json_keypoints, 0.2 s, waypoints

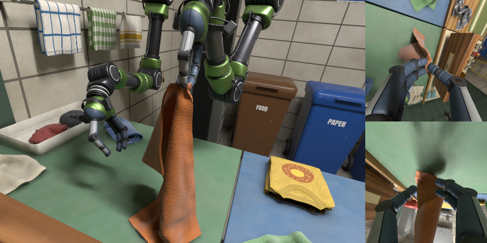R 612 -70 943, 23 56 -79, -97 10 -21, 36, tips 0 -27 146, 12 26 147, -12 26 146. L 615 124 1170, 37 5 -93, 92 11 37, 0, tips 0 11 146, 12 -6 147, -12 -5 148. Base. Camera 1011 264 1273, -86 -29 -43, -36 93 8
{"right": {"points": [583.7, -137.8, 1038.3, 638.9, -73.3, 948.9, 584.3, -67.5, 937.0], "thumb": [0.0, -27.3, 145.7], "index": [11.5, 26.3, 147.0], "middle": [-11.5, 25.7, 146.2]}, "left": {"points": [570.1, 118.0, 1281.0, 623.7, 125.0, 1173.4, 605.3, 122.7, 1166.0], "thumb": [0.0, 10.8, 145.9], "index": [11.5, -5.8, 146.5], "middle": [-11.5, -5.5, 147.7]}, "base": [0.0, 0.0, 0.000]}

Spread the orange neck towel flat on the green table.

{"right": {"points": [583.8, -137.2, 1037.8, 638.9, -72.8, 948.3, 584.4, -67.0, 936.5], "thumb": [0.0, -27.5, 145.7], "index": [11.5, 26.3, 147.1], "middle": [-11.5, 25.6, 145.9]}, "left": {"points": [569.6, 117.2, 1282.9, 623.1, 124.3, 1175.2, 604.7, 122.0, 1167.8], "thumb": [0.0, -2.7, 140.0], "index": [11.5, 2.7, 142.8], "middle": [-11.5, 5.3, 142.8]}, "base": [0.2, 0.0, 0.000]}
